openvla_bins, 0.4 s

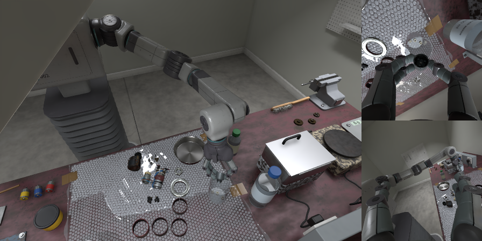R -475 -93 546, 92 -24 30, 34 88 -33, 126, tips 0 -75 146, 12 74 147, -12 74 147. L 138 188 703, 17 82 55, 90 9 -42, 24, tips 0 20 145, 12 -21 146, -12 -21 146. Camera 800, -2 -69 -72

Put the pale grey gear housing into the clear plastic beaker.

128 128 128 128 128 128 255 128 128 128 128 128 128 128 128 128 132 129 127 130 128 128 19 128 128 128 128 128 128 128 128 128
